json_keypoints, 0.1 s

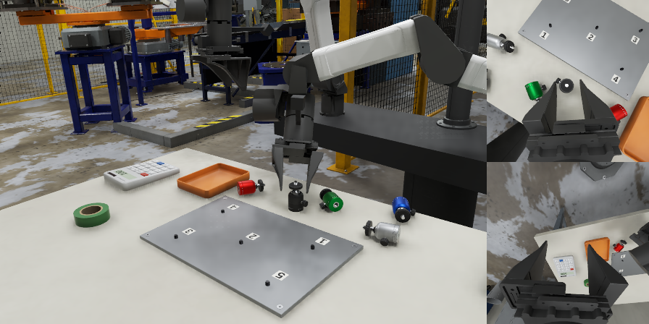R 356 -350 180, 6 -1 -100, 19 98 0, 75. L 475 -32 46, 47 35 -81, 70 -71 10, 44. Camera 973 473 354, -57 -75 -34, -78 62 -5
{"right": {"points": [347.8, -349.0, 299.8, 346.7, -396.7, 179.9, 364.5, -303.4, 180.2]}, "left": {"points": [418.8, -74.4, 142.7, 497.6, -54.4, 48.9, 453.1, -9.5, 42.6]}}

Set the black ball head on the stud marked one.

{"right": {"points": [347.6, -348.8, 299.7, 346.4, -396.6, 179.8, 364.2, -303.3, 180.1]}, "left": {"points": [430.5, -60.0, 151.7, 501.9, -47.6, 50.9, 449.3, -14.2, 37.8]}}
